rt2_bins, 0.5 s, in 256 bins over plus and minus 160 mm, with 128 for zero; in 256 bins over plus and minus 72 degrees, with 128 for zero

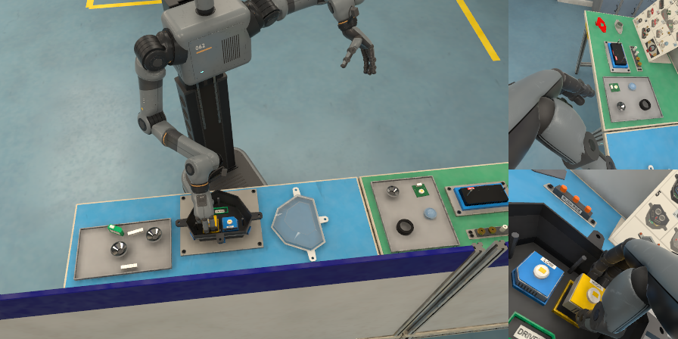R 535 -276 923, 1 -1 -100, 92 -40 1, 40, tips 17 20 123, 26 76 124, 6 76 124, -14 43 56. L 452 371 1288, 56 -50 -66, -29 -87 41, 96, tips 17 13 122, 29 -106 123, 6 -107 125, -18 -107 121. Base. Camera 1273 -472 2322, -50 26 -82, 49 87 -2

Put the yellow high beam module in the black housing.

0 128 129 115 129 129 129 189 128 128 128 128 128 128 128 128 128 128 128 128 128 128 128 128 128 128 0 128 128 128 128 128 128 128 128 128 128 128 128 128 128 128
